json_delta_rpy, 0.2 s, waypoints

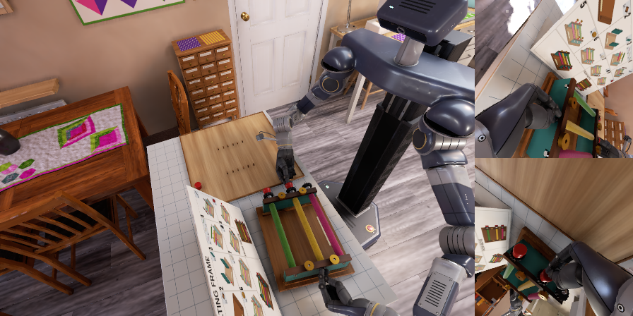R 451 -15 944, 36 93 -1, 16 -7 -98, 0, tips 15 45 122, 23 47 124, 6 46 123, -10 42 57, -22 41 52. L 560 300 947, -21 -97 -9, -76 10 64, 0, tips 15 -60 115, 22 -45 122, 5 -39 118, -10 -43 57, -22 -42 52. Base. Camera 805 379 1715, -25 -60 -76, -87 49 -10

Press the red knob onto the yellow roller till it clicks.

{"right": {"position": {"x": -3.9, "y": -7.0, "z": 0.0}, "rotation": {"roll": 0.3, "pitch": -0.1, "yaw": 1.8}, "thumb": {"thumb_x": 6.9, "thumb_y": 40.1, "thumb_z": -27.9}, "index": {"index_x": -6.6, "index_y": -18.7, "index_z": -10.9}, "middle": {"middle_x": -1.9, "middle_y": -17.3, "middle_z": -12.7}, "ring": {"ring_x": -0.1, "ring_y": -0.2, "ring_z": 0.3}, "little": {"little_x": 0.5, "little_y": -0.4, "little_z": 0.2}}, "left": {"position": {"x": 1.2, "y": 6.2, "z": 2.0}, "rotation": {"roll": 0.2, "pitch": -0.2, "yaw": -1.4}, "thumb": {"thumb_x": 1.3, "thumb_y": -7.0, "thumb_z": -2.3}, "index": {"index_x": -0.5, "index_y": 7.3, "index_z": -4.5}, "middle": {"middle_x": -1.5, "middle_y": -0.4, "middle_z": -0.6}, "ring": {"ring_x": -0.6, "ring_y": -1.3, "ring_z": -2.5}, "little": {"little_x": 0.1, "little_y": -0.8, "little_z": -1.2}}, "base": {"forward": 0.2, "left": 0.6, "turn_left": 0.0}}
